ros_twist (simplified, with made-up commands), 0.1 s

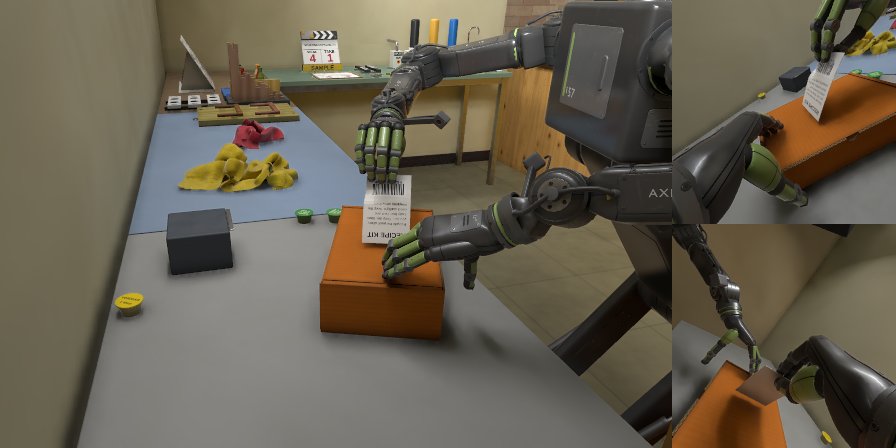R 459 111 186, 14 69 -71, 15 69 70, 0, tips 15 41 123, 21 51 125, 4 53 125, -13 49 121, -28 51 109. L 416 256 92, 14 -35 -92, -95 21 -23, 96, tips 15 12 123, 21 -106 124, 4 -106 125, -13 -107 122, -28 -105 102. Base. Camera 583 891 454, -4 -91 -41, -100 5 0

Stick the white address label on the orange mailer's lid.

right_twist: {linear: {x: -0.012, y: -0.050, z: -0.083}, angular: {x: 0.00, y: 0.00, z: 0.00}}
right_gripper: {position: 0.000}
right_thumb: {thumb_x: 0.000, thumb_y: 0.000, thumb_z: 0.000}
right_index: {index_x: 0.000, index_y: 0.000, index_z: 0.000}
right_middle: {middle_x: 0.000, middle_y: 0.000, middle_z: 0.000}
right_ring: {ring_x: 0.000, ring_y: 0.000, ring_z: 0.000}
right_little: {little_x: 0.000, little_y: 0.000, little_z: 0.000}
left_twist: {linear: {x: 0.000, y: 0.000, z: 0.000}, angular: {x: 0.00, y: 0.00, z: 0.00}}
left_gripper: {position: 0.096}
left_thumb: {thumb_x: 0.000, thumb_y: 0.000, thumb_z: 0.000}
left_index: {index_x: 0.000, index_y: 0.000, index_z: 0.000}
left_middle: {middle_x: 0.000, middle_y: 0.000, middle_z: 0.000}
left_ring: {ring_x: 0.000, ring_y: 0.000, ring_z: 0.000}
left_little: {little_x: 0.000, little_y: 0.000, little_z: 0.000}
cmd_vel: {linear: {x: 0.000, y: 0.000}, angular: {z: 0.00}}
